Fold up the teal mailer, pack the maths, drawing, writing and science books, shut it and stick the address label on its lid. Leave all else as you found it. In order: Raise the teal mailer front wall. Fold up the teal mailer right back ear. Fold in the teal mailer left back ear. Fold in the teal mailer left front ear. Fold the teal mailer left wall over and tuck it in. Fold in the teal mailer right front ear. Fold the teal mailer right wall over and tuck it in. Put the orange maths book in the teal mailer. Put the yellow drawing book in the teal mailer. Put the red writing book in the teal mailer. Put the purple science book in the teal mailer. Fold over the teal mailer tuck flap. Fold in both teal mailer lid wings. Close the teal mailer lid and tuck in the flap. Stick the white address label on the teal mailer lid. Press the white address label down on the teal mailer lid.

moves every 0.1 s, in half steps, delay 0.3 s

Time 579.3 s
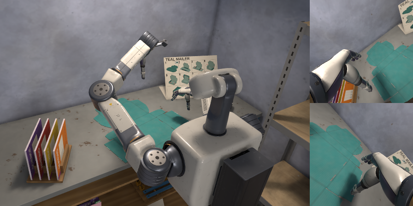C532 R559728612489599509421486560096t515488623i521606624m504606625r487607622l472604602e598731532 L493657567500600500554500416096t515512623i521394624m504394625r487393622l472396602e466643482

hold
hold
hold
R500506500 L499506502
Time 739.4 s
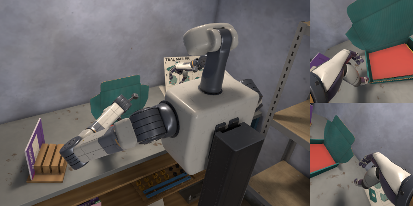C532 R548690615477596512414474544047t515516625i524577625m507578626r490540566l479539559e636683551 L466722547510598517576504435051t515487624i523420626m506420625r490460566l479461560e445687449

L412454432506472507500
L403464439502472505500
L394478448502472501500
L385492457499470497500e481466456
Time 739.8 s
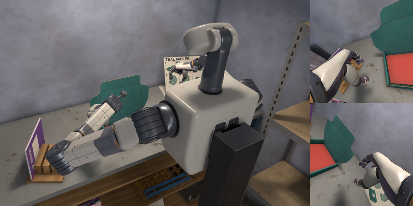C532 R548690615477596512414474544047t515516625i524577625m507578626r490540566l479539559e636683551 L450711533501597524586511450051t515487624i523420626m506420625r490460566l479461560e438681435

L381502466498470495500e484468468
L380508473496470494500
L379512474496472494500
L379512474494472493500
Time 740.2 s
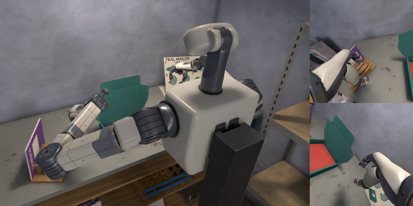C532 R548690615477596512414474544047t515516625i524577625m507578626r490540566l479539559e636683551 L429707524496597524594512468051t515487624i523420626m506420625r490460566l479461560e434675424

L380512473494472493500
L382512473497472492500
L382512473496472494500e494488517
L397510476498474495500e493490523
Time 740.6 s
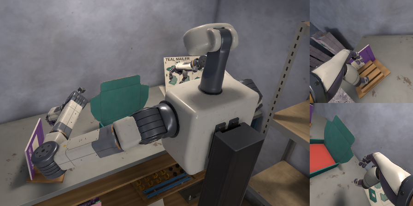C532 R548690615477596512414474544047t515516625i524577625m507578626r490540566l479539559e636683551 L405709518497598520599506486051t515487624i523420626m506420625r490460566l479461560e432671421

L418506481497480496500e494490522
L446504488499486497500e499498517
L474500494
hold
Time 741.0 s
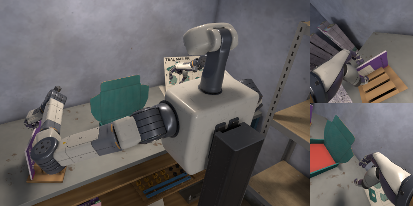C532 R548690615477596512414474544047t515516625i524577625m507578626r490540566l479539559e636683551 L383711513499598518600501504051t515487624i523420626m506420625r490460566l479461560e431669424

hold
hold
L503510499t500494500i500505499m500505500
L504520500
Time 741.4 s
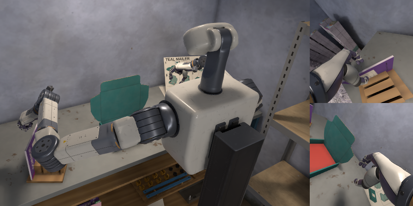C532 R548690615477596512414474544047t515516625i524577625m507578626r490540566l479539559e636683551 L378712512499598518600500509051t515487624i523420626m506420625r490460566l479461560e431669426

L504530500i500505500m500505500
L503536499t500496500i500504500m500505500
L501540498t500496500i500504500m500505500
L498540499i500505500m500505500
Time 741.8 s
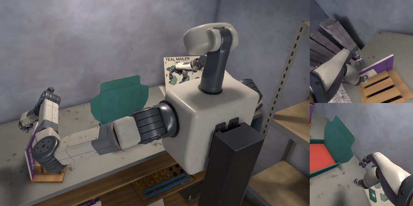C532 R548690615477596512414474544047t515516625i524577625m507578626r490540566l479539559e636683551 L379714512498598517600500508042t515482624i523425625m506424625r490460566l479461560e431669426

L496534500t500496500m500505500
L496526500t500496500i501504500m500505500
L496516500t500496500i501505500m500505500
L496510500t500496500m500505500
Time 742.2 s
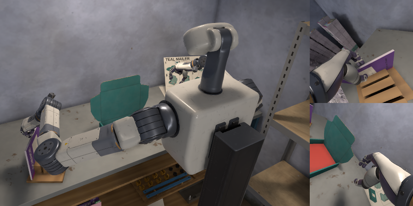C532 R548690615477596512414474544047t515516625i524577625m507578626r490540566l479539559e636683551 L379722512499598517600500509033t515478624i523430625m506430625r490460566l479461560e432672426

L494504499t500496500i500505500m500505500
Lt500496500i500505500m500505500
L496500500t500496500i500505500m500505500
Lt499496500i500505500m500505500
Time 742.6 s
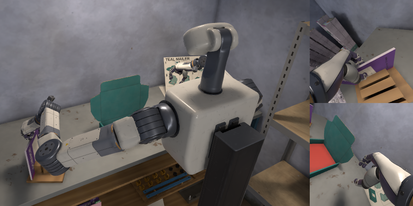C532 R548690615477596512414474544047t515516625i524577625m507578626r490540566l479539559e636683551 L378725512499598517600500509022t515473624i524435625m506437625r490460566l479461560e433673427

L498500499t499496500i500505500m500505500
Lt500496500i499505500m500505500
Lt500495500i499505500m501500500
L500500500t500495500i500506500
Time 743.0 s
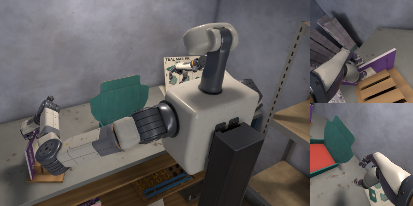C532 R548690615477596512414474544047t515516625i524577625m507578626r490540566l479539559e636683551 L377725512499598517600500508011t515468624i524441625m506443625r490460566l479461560e433673427

Lt501494498i499503499m500505498
Lt502478491i497511495m499513494r500499498l500500498
Lt505465481i495518490m498519490r500500497
Lt506461477i496520489m498519488r500500497l501500497
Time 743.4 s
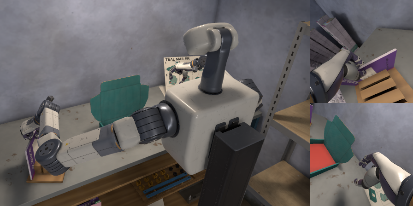C532 R548690615477596512414474544047t515516625i524577625m507578626r490540566l479539559e636683551 L377725512498598518600500509005t515465625i524446626m507444626r490460566l479461560e433673427

Lt506460478i494520490m497520489r500500497
L500486500t505461478r500500497l501499498
L500462500m498520488r500500497l500500498
L500434500r500500497l500500498
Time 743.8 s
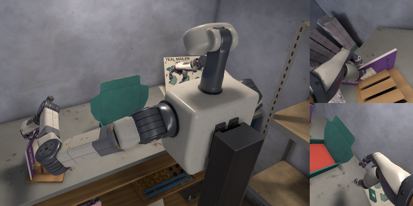C532 R548690615477596512414474544047t515516625i524577625m507578626r490540566l479539559e636683551 L377725512498598517600500509001t515463624i524447625m506447625r490460563l479461557e433673427

L502410501e483466494
L513406495500504500500r500499497l500499498e483462485
L534414485500506500500
L561436473501512503500
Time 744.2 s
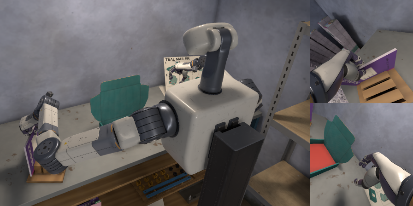C532 R548690615477596512414474544047t515516625i524577625m507578626r490540566l479539559e636683551 L377717512498598518600500509001t515463624i525447625m506447625r490460560l479460554e432671427

L588462464503516504500r499499499l500499498
L606484472502520505500
L612494497502524505500
L612498526504526506500r500499499
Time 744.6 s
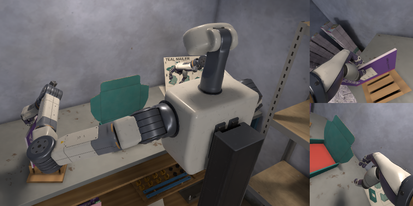C532 R548690616477596512414474544047t515516625i524577625m507578626r490540566l479539559e636683551 L385702509498598518600502503001t515463624i525447625m506447625r490459557l479459553e429665421

L611498546504528506500
L610500552504528506500e503522526
L609498551504528506500e505524537
L607498550504528506500e506528543
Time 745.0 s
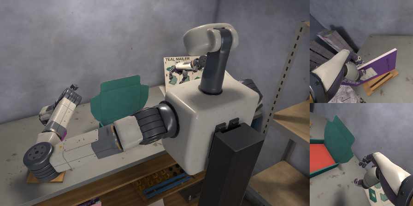C532 R548690615477596512414474544047t515516625i524577625m507578626r490540566l479539559e636683551 L406700509496598521599507488001t515463624i525447625m506447625r490458556l478459551e430664412

L607498550504528506500e510532549
L604500556504528506500e513534557
L600502565504528506500e515536567
L591504574504528506500e518534575
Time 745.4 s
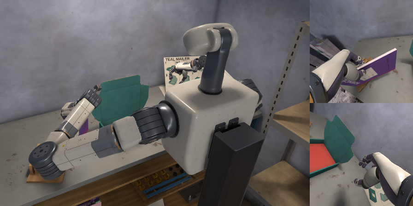C532 R548690615477596512414474544047t515516625i524577625m507578626r490540566l479539559e636683551 L427700519496597524595512470001t515463624i525447625m506447625r490458556l478459551e431669419

L583506583504528506500i494521489r500499500e522532581
L575508590504526506500e525526583
L571510593506526507500e527522583
L568508596505526509500e530516582
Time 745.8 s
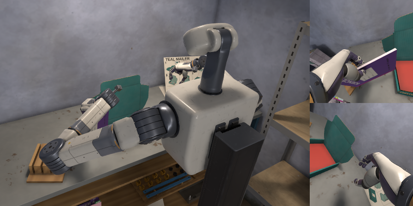C532 R548690615477596512414474544047t515516625i524577625m507578626r490540566l479539559e636683551 L446701532496596527586517453001t515463624i525447625m506447625r490458556l478459551e434676431

L568510596505528509500e531514579
L568508596504528506500e534510578
L568510596506526507500e536506574
L568508596506526507500e538502573
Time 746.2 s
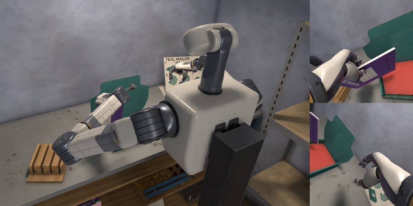C532 R548690615477597512414474544047t515516625i524577625m507578626r490540566l479539559e636683551 L460703551496595530576522439001t515463624i523447625m506447625r490457556l478459551e440681447

L569510594506526507500e541498572
L561508586504526506500
L551508575504522506500
L533504551503514504500
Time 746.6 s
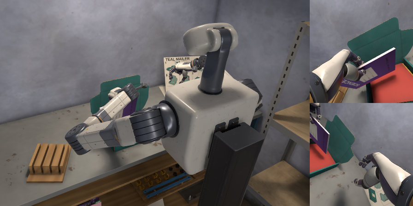C532 R548690615477596512414474544047t515516625i524577625m507578626r490540566l479539559e636683551 L473705570497594533562527427001t515463624i523447625m506447625r490457556l478459551e447682463

L518502524
hold
hold
hold
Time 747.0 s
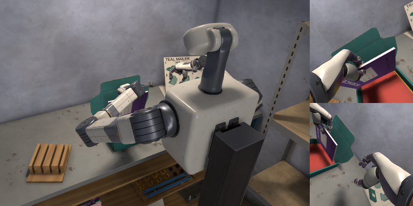C532 R548690616477596512414474544047t515516625i524577625m507578626r490540566l479539559e636683551 L483707583498594534551530420001t515463624i523447625m506447625r490457556l478459551e454681474

L491518515504500502500
L481538531505498504500
L477550540506498507500
L479548536506498507500e518508513
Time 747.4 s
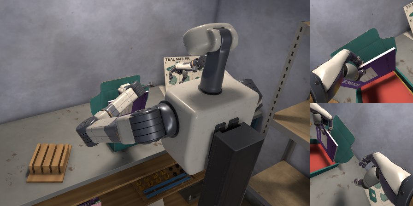C532 R548690615477596512414474544047t515516625i524577625m507578626r490540566l479539559e636683551 L483707583498594535551531420001t515463624i523447625m506447625r490457556l478459551e455681474

L483544527506498505500e515508509
L487538518505498503500
L493522510
L496508503502500501500
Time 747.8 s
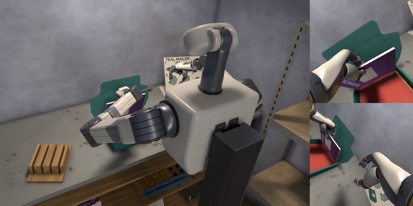C532 R548690616477596512414474544047t515516625i524577625m507578626r490540566l479539559e636683551 L478716590494593537551535422001t515463624i523447625m506447625r490457556l478459551e458683476

hold
L500498500
hold
L503504499502500501500t505462479
L506512496503500504500
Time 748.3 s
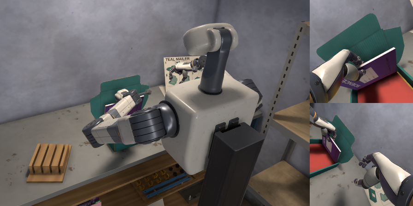C532 R548690615477596512414474544047t515516625i524577625m507578626r490540566l479539559e636683551 L477720592493592539551537422001t515463624i523447625m506447625r490457556l478459551e460684477

L510518489506502505500
L514516480514502509500
L518516471518500513500
L521516464520500514500
L525520461522500515500e508534460
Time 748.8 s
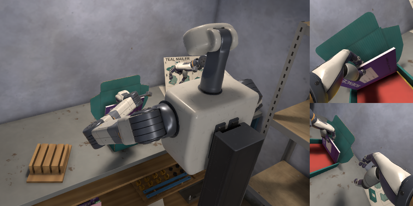C532 R548690616477596512414474544047t515516625i524577625m507578626r490540566l479539559e636683551 L478722592492591541550539423001t515463624i523447625m506447625r490457556l478459551e461686476

L526524459522500515500e508534460
L528526460522500515500
L525530461520500514500
L524532463520500514500
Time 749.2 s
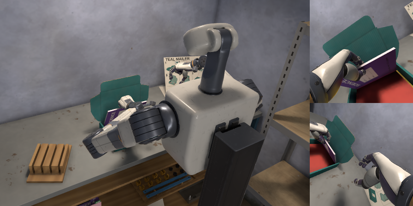C532 R548690615477596512414474544047t515516625i524577625m507578626r490540566l479539559e636683551 L481725586484584553546553429001t515463624i523447625m506447625r490457556l478459551e462693469

L521534465522500515500
L519534469522500515500
L520536472522500515500
L516532476521500512500
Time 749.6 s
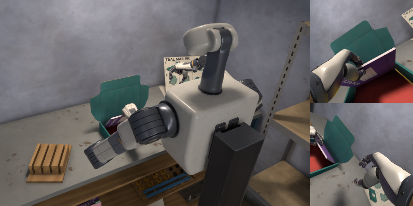C532 R548690615477596512414474544047t515516625i524577625m507578626r490540566l479539559e636683551 L486730579477573564540567437001t515463624i523447625m506447625r490457556l478459551e465699461

L514528480517500510500
L509520486512500508500
L505510494
hold
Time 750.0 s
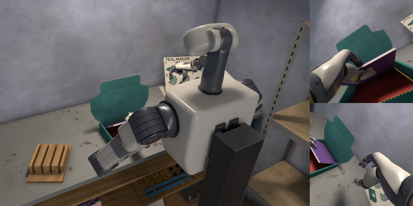C532 R548690615477596512414474544047t515516625i524577625m507578626r490540566l479539559e636683551 L490736573471560574533579448001t515463624i523447625m506447625r490457556l478459551e469704457

hold
L500502500490500493500t503470486i497516492m499516490
L498504499480500486500t501489497i499506498m500506498
L498510499472500480500t500501500i500499500m501499500e485492495
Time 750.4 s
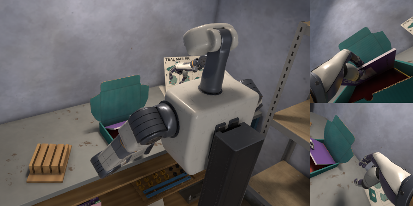C532 R548690615477596512414474544047t515516625i524577625m507578626r490540566l479539559e636683551 L491739572469555577530583453001t515463624i523447625m506447625r490457556l478459551e471706456

L498518499470500479500t500502499i500496500m501496500e487492500
L499524502467500480500t500503499i500494500m500494500e489492506
L499526502467500480500t501513499i501481500m500482500r500502503l500500503e491492509
L499524502468500478500t501525499i500476500m500470498r500503504l500501503e490488513
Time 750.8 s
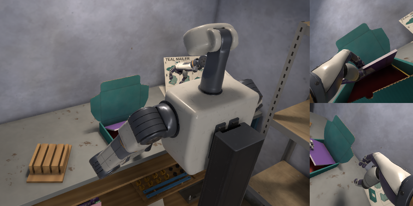C532 R548690615477596512414474544047t515516625i524577625m507578626r490540566l479539559e636683551 L491740571473565571536575444004t514466625i523447625m506447625r490457556l478459551e470705455

L499522502466500478500t501525499m500479500r500502506l501502506
L496524503466500478500t501518498i500490500m500491500l500501503
L497522505466500478500t500509499m500501501l500500503
L496524505465500479500t501502499r500500502l500500502
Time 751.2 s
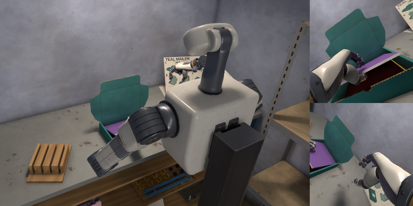C532 R548690615477596512414474544047t515516625i524577625m507578626r490540566l479539559e636683551 L491746571483582555545556430037t515480624i524429625m507428625r490459559l478459553e468703457

L498524504465500479500t500498500r500500502
L499528502465500479500t500496501r500500502
L499530502468500478500t500496501r500500502l500500501e495478535
L499526502470500479500t500496501
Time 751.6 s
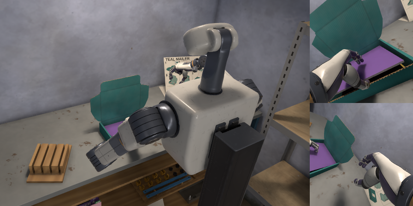C532 R548690615477596512414474544047t515516625i524577625m507578626r490540566l479539559e636683551 L491750571496594535551532420063t515497623i523420625m506419625r490460563l478460557e466700461

L498522499473500483500i500502500m500502500l501501501
L500510500476500484500t500489500i500506500m500505499r500500498l501500499
L503498499482500487500t500488500m500505499r500500497l501500498
L502482496486500491500t499498501i500498500m500499501r500500501l500500501
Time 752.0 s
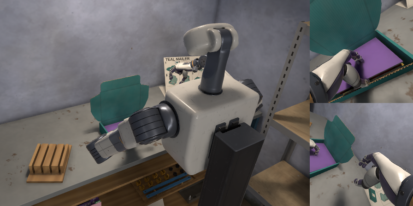C532 R548690615477596512414474544047t515516625i524577625m507578626r490540566l479539559e636683551 L491755571510599513554506416058t516493624i524420625m507420625r490460566l478460559e465696468

L501468498m500496501r500500502
L497468501
L500486500
hold
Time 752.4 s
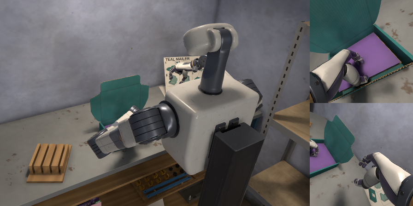C532 R548690615477596512414474544047t515516625i524577625m507578626r490540566l479539559e636683551 L492755570519598500554490416044t516483624i524424625m507423625r490460564l479461558e465693472

hold
hold
hold
R479484497502504501500 L498464499t500493499i500506500m500506500
R458466491501510503500 L495428497503496499500t500495499i500502500m500502500
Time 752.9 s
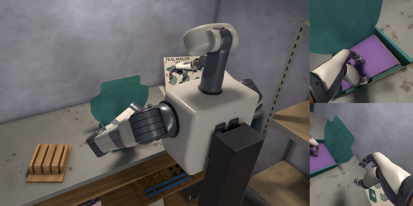C532 R548690615477596512414474544047t515516625i524577625m507578626r490540566l479539559e636683551 L492751570519598499554489416052t515487625i524420625m507419625r490460566l479461560e464692472

R431442487503516504500 L477406492510486498500t501481497i499508499m499508498r500500498l500500498e463478485
R418432486503520504500 L458416480514474498500t500496500i500505500m500505500r499500500l501500500
R407422483505522504500 L446428475519466498500t500498501r500500501
R405422482505522504500 L443442471520464494500t500502501i501503500m500503501r500500501l500500501
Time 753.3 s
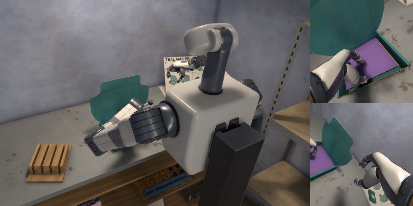C532 R543686615476596514417472548047t515516625i524577625m507578626r490540566l479539559e634683552 L491743570519598501555490417043t515481624i524423625m507423625r490460566l479461560e462691472

R403422481505522504500 L443448471520464494500t500496500i500502500m500502500
R402428483505524504500 L442448473522464495500t502480495i499510498m500509497r500500497l500500498
R395438479505524504500 L444448474521462497500t500495499i500502500m500503499r500500499l500500499
R388450474505522504500 L442450473521462497500t499506501i500499501m500500501r500500501l501500500e481502465
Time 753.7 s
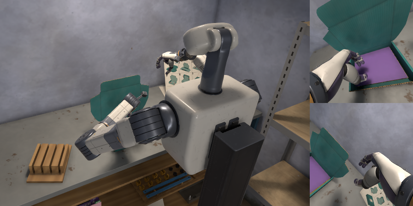C532 R525671612476595520425469559047t515516625i524577625m507578626r490540566l479539559e618681559 L481729565520596518572498431032t515476624i524429625m506429625r490460566l479461560e455690465

R384464470505520504500 L444448474520464496500l500500501e482498467
R383476467505520504500 L444448474521464497500r500500501e486500469
R383486467505520504500 L446450475522464495500e491502472
R389490468505520504500e410464489 L446450475522464495500
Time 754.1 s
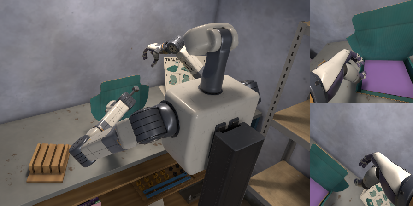C532 R505660608477594526436465569047t515516625i524577625m507578626r490540566l479539559e596676563 L470718561515592537587505451024t515471624i523432625m506432625r490460566l479461559e452691456

R406492474505516504500e429462491 L434442480524470496500
R430494480504512502500e445470490 L425436489527478495500
R461498488502506501500e465486490 L421436509526498497500
L426444525526520497500
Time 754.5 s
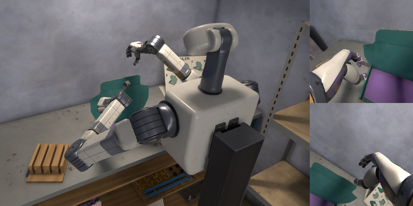C532 R482657602478592531447462576047t515516625i524577625m507578626r490540566l479539560e575671561 L458708556507585553596507475029t514475624i523431626m506431625r490460566l478461560e449691450

L432450537522534499500
L439458540522538501500
L441460541520538500500
L438460542520540500500
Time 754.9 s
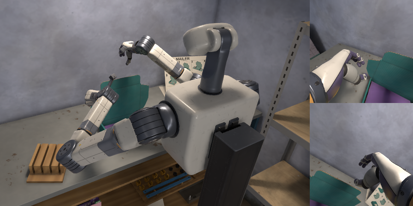C532 R475656600479592533450460577047t515516625i524577625m507578626r490540566l479539559e567667560 L443696559511574566596509473029t514476624i523431626m506431625r490460566l478461560e444687444

L439460540520540500500e465444499
L442462539520538500500e466438506
L452468533517530501500e473442511
L464474525513522501500e481454513
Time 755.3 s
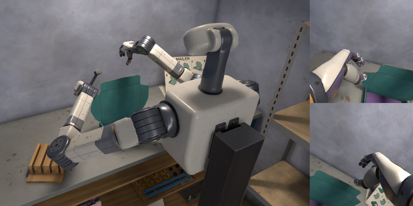C532 R475656600479592533450460577047t515516625i524577625m507578626r490540566l479539559e568667560 L433687568529566570586514451029t514476624i523431626m506431625r490460566l478461560e438680440

L481486513508512502500
L491494505
hold
hold
